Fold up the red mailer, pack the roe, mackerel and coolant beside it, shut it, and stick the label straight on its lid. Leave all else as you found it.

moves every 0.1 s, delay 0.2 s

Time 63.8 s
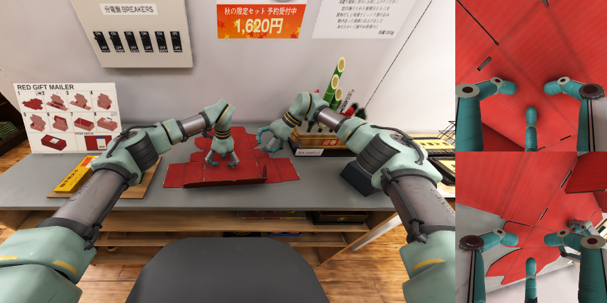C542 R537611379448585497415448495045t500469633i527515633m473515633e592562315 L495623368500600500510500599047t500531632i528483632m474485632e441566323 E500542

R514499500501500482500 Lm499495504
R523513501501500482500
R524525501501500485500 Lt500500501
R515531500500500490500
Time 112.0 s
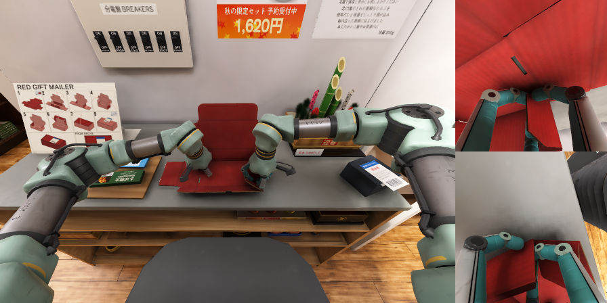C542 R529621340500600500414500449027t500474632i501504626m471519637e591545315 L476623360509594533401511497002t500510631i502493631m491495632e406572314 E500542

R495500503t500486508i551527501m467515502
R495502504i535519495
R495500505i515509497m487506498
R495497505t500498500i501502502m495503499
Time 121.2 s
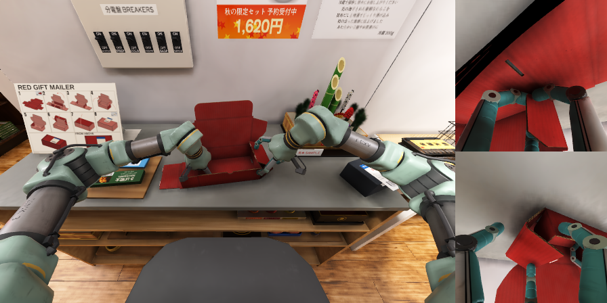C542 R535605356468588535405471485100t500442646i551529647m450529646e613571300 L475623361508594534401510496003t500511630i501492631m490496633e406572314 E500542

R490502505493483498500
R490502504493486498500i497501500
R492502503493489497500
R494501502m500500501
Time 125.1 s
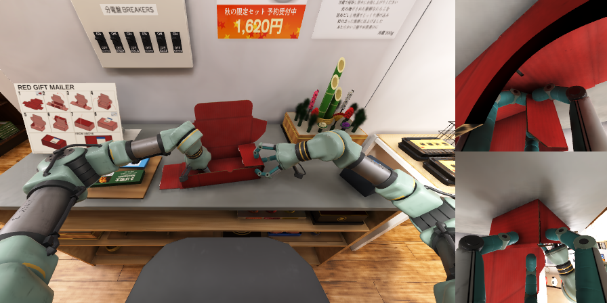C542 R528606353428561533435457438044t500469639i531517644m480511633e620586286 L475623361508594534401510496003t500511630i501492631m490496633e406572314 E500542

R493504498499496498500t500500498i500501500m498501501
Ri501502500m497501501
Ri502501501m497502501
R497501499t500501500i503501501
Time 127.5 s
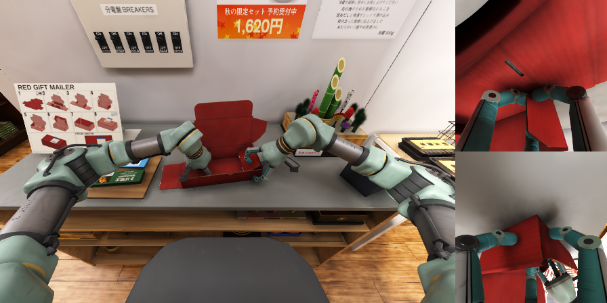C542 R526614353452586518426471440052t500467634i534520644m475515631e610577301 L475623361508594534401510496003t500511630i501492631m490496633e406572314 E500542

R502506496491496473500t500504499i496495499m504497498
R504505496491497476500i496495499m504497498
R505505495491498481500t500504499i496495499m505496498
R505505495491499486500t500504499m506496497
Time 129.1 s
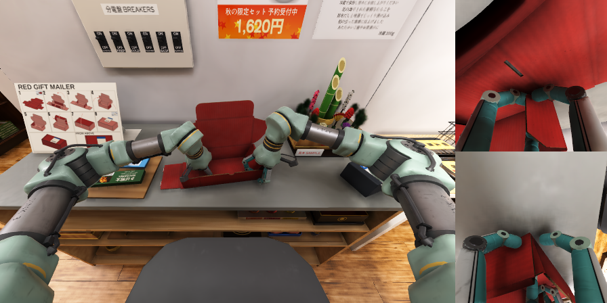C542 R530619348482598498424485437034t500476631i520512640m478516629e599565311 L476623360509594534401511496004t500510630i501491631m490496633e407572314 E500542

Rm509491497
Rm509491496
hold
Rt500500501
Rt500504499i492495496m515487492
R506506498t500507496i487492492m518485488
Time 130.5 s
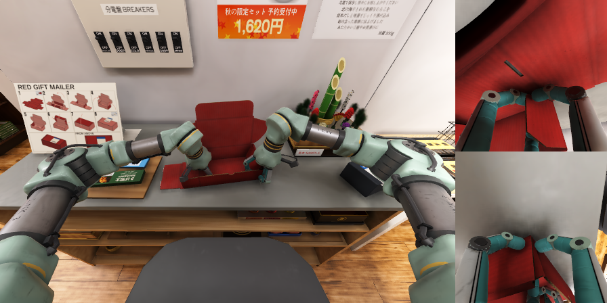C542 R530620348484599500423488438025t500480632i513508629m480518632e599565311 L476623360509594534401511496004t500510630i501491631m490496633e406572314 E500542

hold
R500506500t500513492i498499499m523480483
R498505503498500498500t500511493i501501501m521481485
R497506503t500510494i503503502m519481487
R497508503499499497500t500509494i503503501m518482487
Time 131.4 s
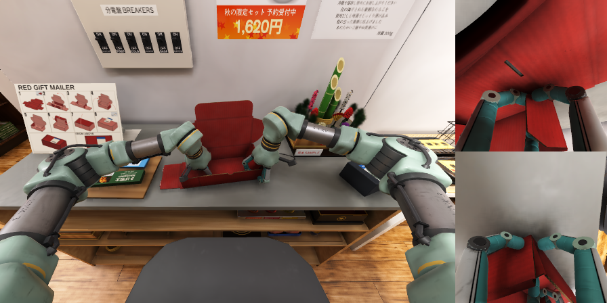C542 R529620349486599498422488438028t500479632i516511630m482518631e597564313 L476623361509594534401511496004t500510630i501491631m490496633e406572314 E500542

R500506501499499504500i503501501
R499506501i503502502
Rt500507498i501500500m511484493
hold
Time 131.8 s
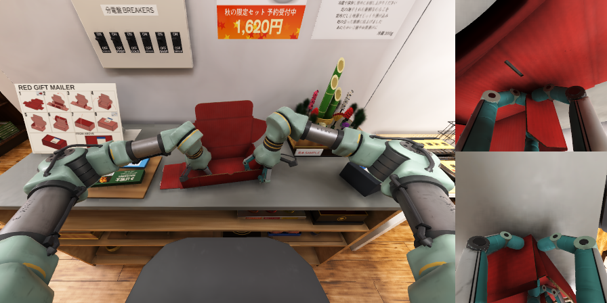C542 R529620349481598498423484438029t500479631i518511629m482518632e599566311 L476623361509594534401511496004t500510630i501491631m490496633e406572314 E500542

hold
R502506498t500512494i494496496m516480488
R504506495t500517490i488493492m521477481
R505506494499499499500t500518489i488493492m522477480
R504506494499500497500i491496495m522476479
R504506495499500496500i492496496
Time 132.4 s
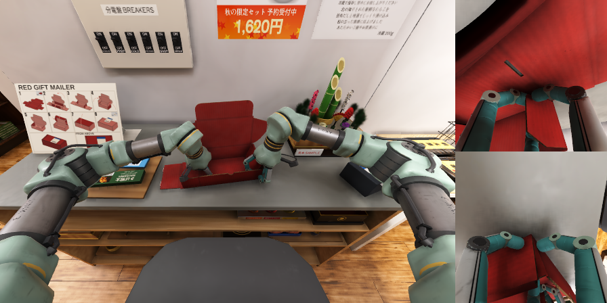C542 R530620348481598499423484438026t500479632i515509628m483517632e599566311 L476623361509594534401511496004t500510630i501491631m490496633e406572314 E500542

R503506495499500495500
hold
R504507496498500497500
hold
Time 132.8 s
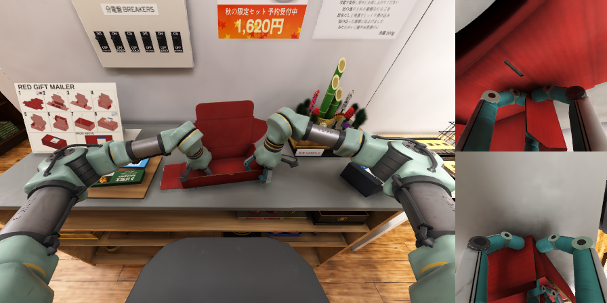C542 R530620348483599499423487438025t500480632i514509628m482517632e599565311 L476623360509594534401511496004t500510630i501491631m490496633e406572314 E500542

Rt500518488i493497496m522476478
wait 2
R501506500t500513491i498499500m518477482
R498505502t500511492i501501501m516478485
R497506503499500498500t500510493i503502502m514480488
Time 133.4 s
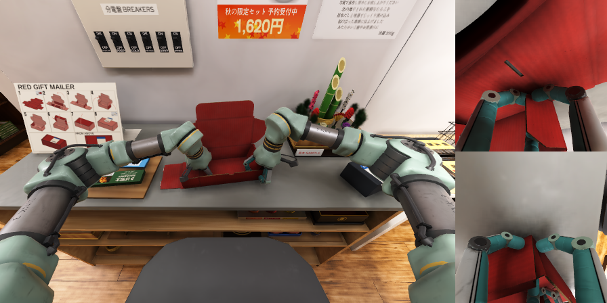C542 R530620348485599499423488437025t500480632i514509628m482517632e599565311 L476623360509594534401511497004t500510630i501491631m490496633e406572314 E500542

R498507503499500497500t500509494i504503502m512481490
R499508503500500499500t500508495i504502502m510483492
R499508502499500502500t500507497i501500499m509485495
R500507502499500504500m508485496
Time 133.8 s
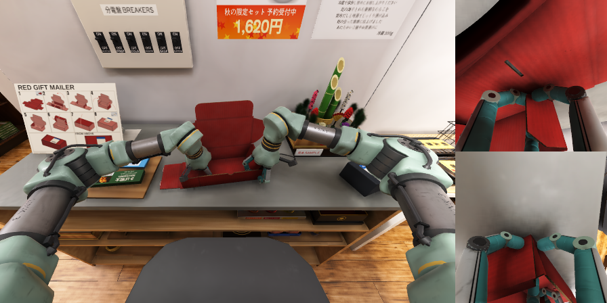C542 R529620348486599498423488438027t500479632i517510630m482516631e597564313 L476623361509594534401511496004t500510630i501491631m490496633e406572314 E500542

R500506502499499505500t500506498i500500499m509489497
R500506502499499504500i501500500
hold
Rm507488496
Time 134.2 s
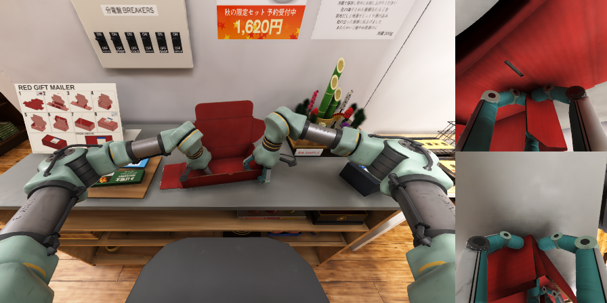C542 R529620349483599498423486438028t500478632i518511629m483516632e598565312 L476623361509594534401511496004t500510630i501491631m490496633e406572314 E500542

Ri501501500
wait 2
R502506497t500510495i495497497m512484492
R505506495t500515492i488493493m518481486
R505506494499500498500t500517490i486492491m521479483
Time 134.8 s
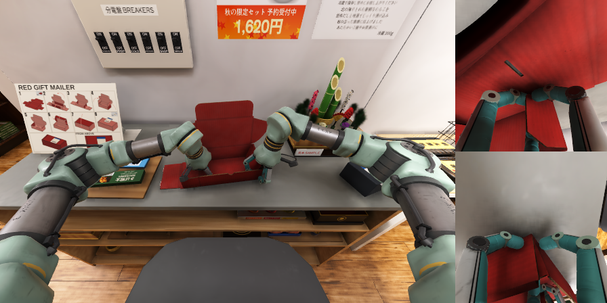C542 R529620349481598498423483438029t500478632i519512629m484517632e599566311 L476623361509594534401511496004t500510630i501491631m490496633e406572314 E500542

R504506494499500497500i490494493m521479482
R504506495499500495500i491494494
R503506495499500495500
R503506496499500495500
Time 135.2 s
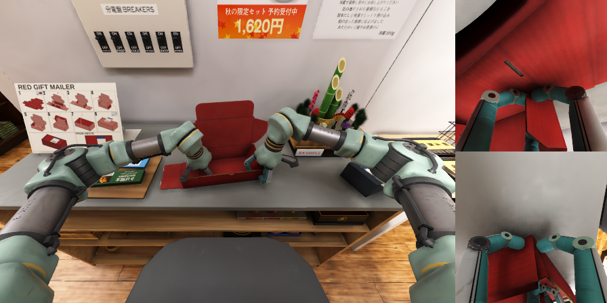C542 R530620348481598499423485438025t500480632i515509627m484516632e600566310 L476623360509594534401511496004t500510630i501491631m490496633e406572314 E500542

hold
hold
hold
R502503498498500502500
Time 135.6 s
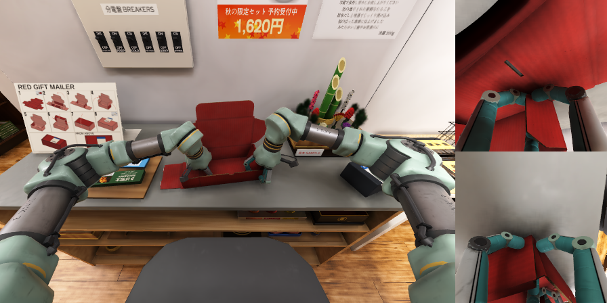C542 R530620348485599500423488438024t500480633i515509628m483516632e599565311 L476623360509594534401511497004t500510630i501491631m490496633e406572314 E500542

R500499499499500506500
R501498499499500510500
R501497499498500513500t500517488i492495494
R502497499497500515500m521480480
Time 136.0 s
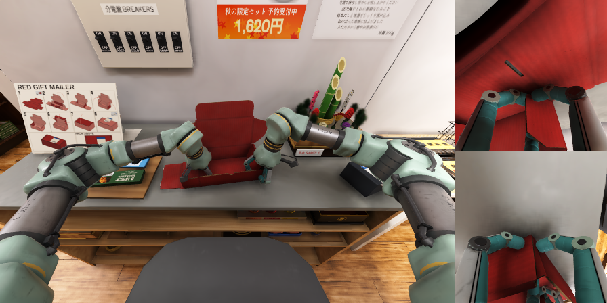C542 R530620348481598500423485438024t500480633i515509628m484516633e600566310 L476623360509594534401511496004t500510630i501491631m490496633e406572314 E500542

R502496500497499516500
R502496500498499514500t500516489m521479478
R502496500498499511500
Rm521478476
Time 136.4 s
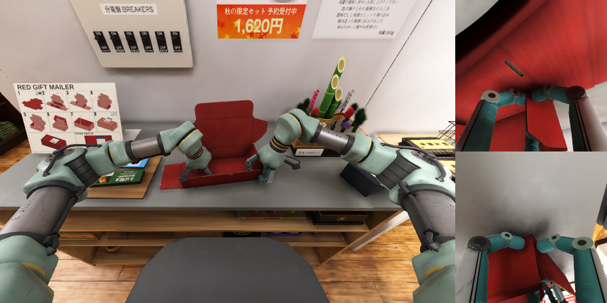C542 R530619348466594498426472438024t500480632i514511628m484516635e605571306 L476623360509594534401511497004t500510630i501491631m490496633e406572314 E500542

hold
hold
hold
R498498498499500497500t500508496i497496497m513489489
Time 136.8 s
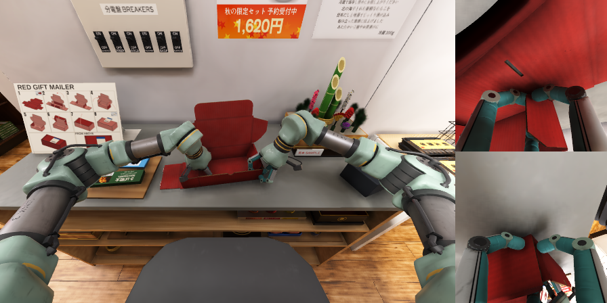C542 R530619348462592497428468438024t500480631i514511628m484516635e606572305 L476623360509594534401511497004t500510630i501491631m490496633e406572314 E500542

R496498498499500493500t500500501i499500500m501500500
R495498497499500488500t500498500i501501500m499501500
R494499497500499486500t500498499i502502500m498501500
R494501497501499485500t500497499i503502500m497501499
R494502498502499484500t500496499i506503501m493502498
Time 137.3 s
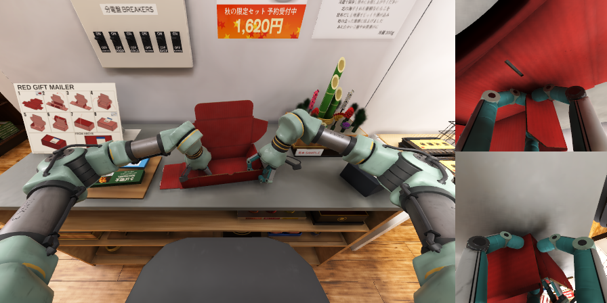C542 R529619347467594496426472439027t500478633i515511629m483517636e604570307 L476623360509594534401511496003t500510630i501491631m490496633e406572314 E500542

R495503498502500484500t500496500i506502503m493500498
R497504499503500484500t500496501i505501503m494499498
R498504500503500486500t500497501i504500503m496497498
R499504500502500488500i499498500m503493497
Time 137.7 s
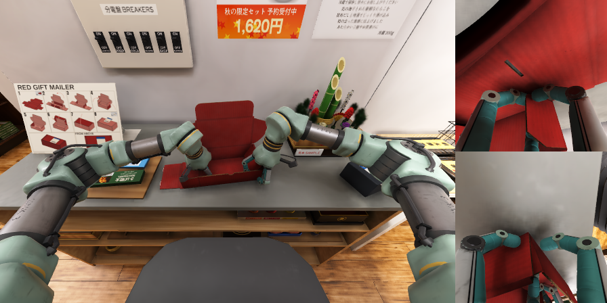C542 R528619347485599498422487438040t500472632i521514630m476519634e596564313 L476623360509594534401511497003t500510630i501491631m490496633e406572314 E500542

Rt500503499i493495497m509491496
Rt500508497i489493493m514489493
Ri490494494
Rt500505498i496498499m509494497
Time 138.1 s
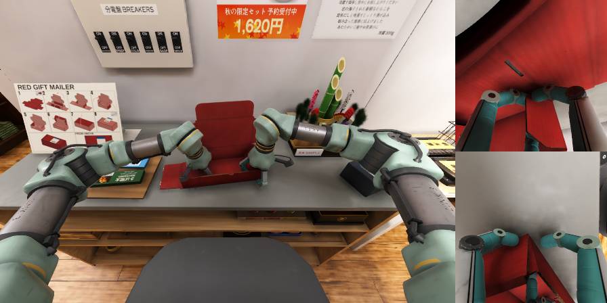C542 R528621347497600500421498438035t500471632i519511630m478514632e592561315 L476623360509594534401511497003t500510630i501491631m490496633e406572314 E500542

Rt500502499i501501503m505497498
Rt500501500i504502504m503499499
Rm502499499
R501499500t500504498i498499499m507496496
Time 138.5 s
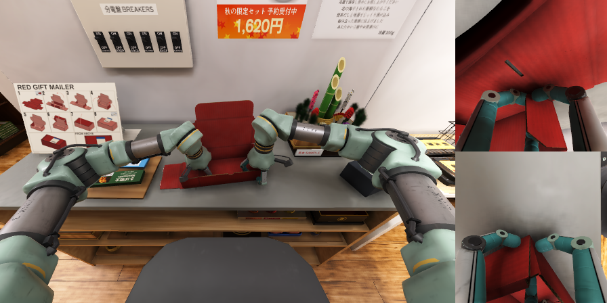C542 R528621347498600500421498438028t500473632i514508628m481511632e592561315 L476623360509594534401511497003t500510630i501491631m490496633e406572314 E500542

R502499500500500501500t500510495i490494493m514492490
R503499501500500502500t500515492i484491488m519489485
R503499500500500503500i486492489m519488484
R503499500500499504500i488492491m518490484
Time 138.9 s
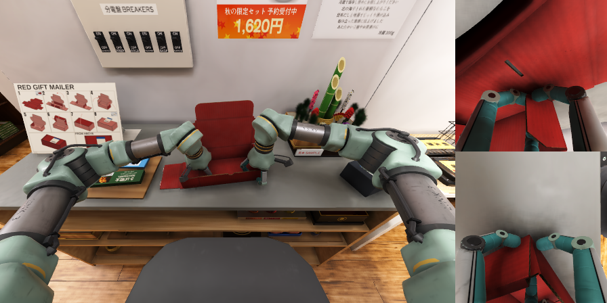C542 R528621347498600500421498438026t500474631i514508629m482511632e592561315 L476623360509594534401511497003t500510630i501491631m490496633e406572314 E500542

R503499501500499504500t500515494i487489492m520490484
R504499501499500504500
R504499501499500505500i488488492m521490483
R504499500499500506500
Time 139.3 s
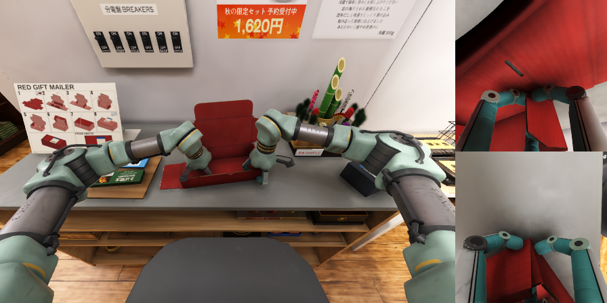C542 R529621347494600500422495438019t500478631i510509628m484508632e595563313 L476623360509594534401511497004t500510630i501491631m490496633e406572314 E500542

R504499500499500507500i489487490m522490480
R504499500499500507500
R504499500499500507500i491487491
R504499499499500507500
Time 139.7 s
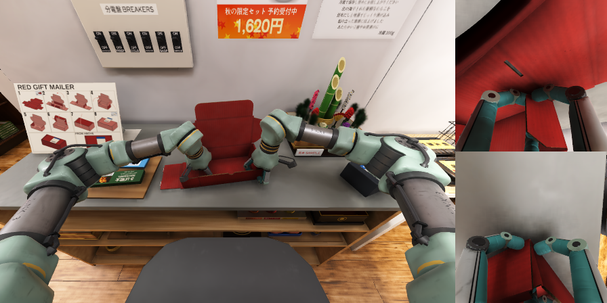C542 R530622347489599499422491438018t500480631i508508628m484508633e597564312 L476623360509594534401511496004t500510630i501491631m490496633e406572314 E500542

R504498499499500506500
Rt500511494i491486490m523490479
R503498499499500503500
hold
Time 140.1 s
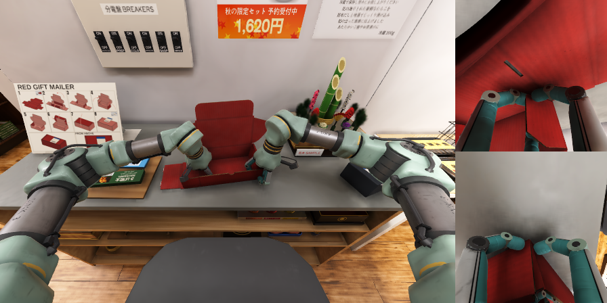C542 R530622347483599498423485438017t500480630i508508629m484509633e600566310 L476623360509594534401511496004t500510630i501491631m490496633e406572314 E500542

hold
R503498499499500505500m523490478
R504497500498500509500
R504497500498500513500
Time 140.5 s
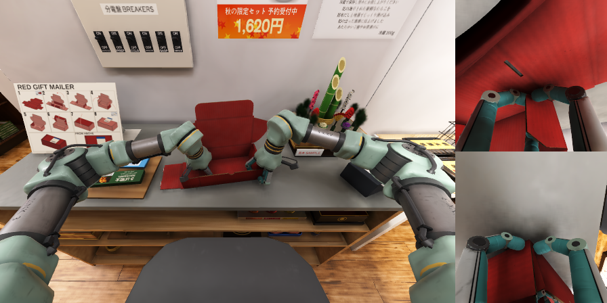C542 R530622347482598498423484438017t500480630i509508629m484509633e600566310 L476623360509594534401511496004t500510630i501491631m490496633e406572314 E500542

R505496500498500515500t500510496i491486490m524490477
R505496500498500516500
R505496500498500515500
R504497500498500511500t500508498m524488475
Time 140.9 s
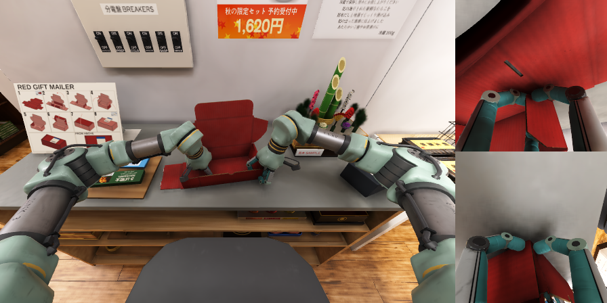C542 R530621347473596496425476439017t500481629i509508629m484510634e603569307 L476623360509594534401511496004t500510630i501491631m490496633e406572314 E500542

hold
Ri489491490
hold
Ri488493490m520485476
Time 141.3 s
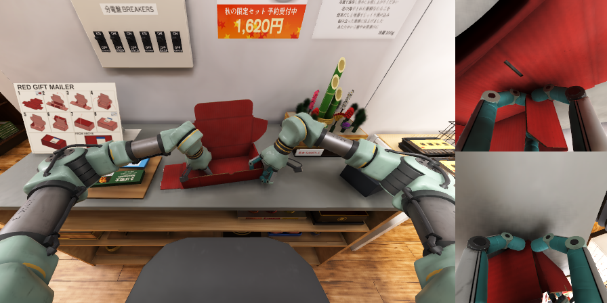C542 R530621347461592495428466439016t500481630i511503629m487513633e606573304 L476623360509594534401511496004t500510630i501491631m490496633e406572314 E500542

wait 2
R502498501500499497500t500505499i492496493m517486479 Lt500498499i499504498m506503497
R500498502501498492500t500502501i494498496m514487483 Lt500499500i501500500m501500500
R500499502502498487500t500501502i496500498m512488486 Lt500502500i502499500m499499500
R499499502503499484500t500500501i498501499m510489488 Lt500503501i503499500m498499500
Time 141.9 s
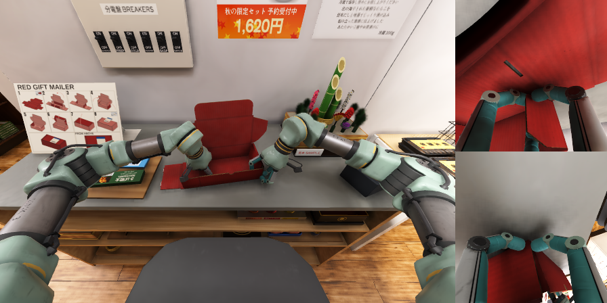C542 R530621347462593495428467439016t500481630i511503629m487512633e605572305 L476623360509594534401511496004t500510629i500491631m490496633e406572314 E500542

R498500501503499482500i498502500m508490490
R499500501503500481500i499503500m507492492 Li504500502
R499501502503500482500i500503500m506493493 Lt500504503i505500503
R500502502503500483500i501502500m505493494 Lt500505504i506500504
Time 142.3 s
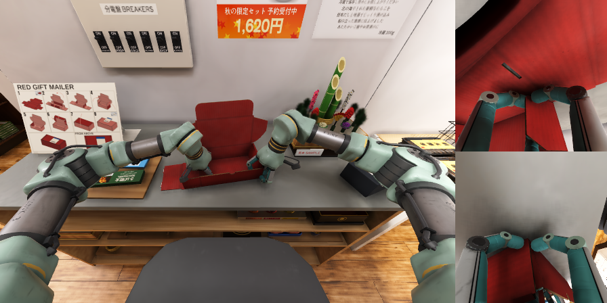C542 R530621348479598497424482437017t500478633i510503630m487510631e599566310 L476624360510594533401511497007t500509627i499489628m488495632e406573313 E500542

R500502502502500487500t500502499m504493496 Lt500506505i507500504
R501502501502500490500m503494497 Li508500505
Ri499500499 Lt500507506m501499500
Rm502493498 Lt500508507i509501506
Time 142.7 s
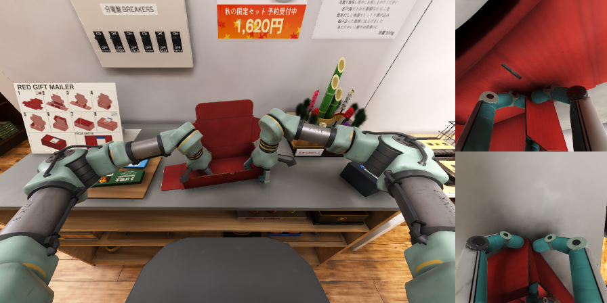C542 R530622348495600499423495437018t500478633i511506630m488510629e594562314 L476624360510594534401511497007t500510627i499489628m487495632e406573313 E500542

Rm501493499 Li510501506
Lt500509508i511501507
Rt500502498m500493499 Lt500510508i512500507
Li513500507
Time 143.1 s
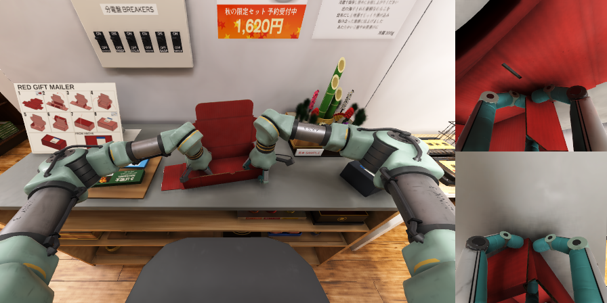C542 R530622348499600501422500437018t500478633i511506630m488510629e592561315 L476624360510594534401511497007t500510627i500490629m487495633e406573314 E500542

Rt500506496i495497496m505490496 Lt500511508
R503502501499500501500t500512493i488493490m511487490 Lt500511509i514500507
Rt500514491i486492488m514485488 Lt500512509
R504501501499500503500 Li515500508
R504501501499501503500i488492490 Lt500512510
R504500501499501503500 Lt500512510i515499508
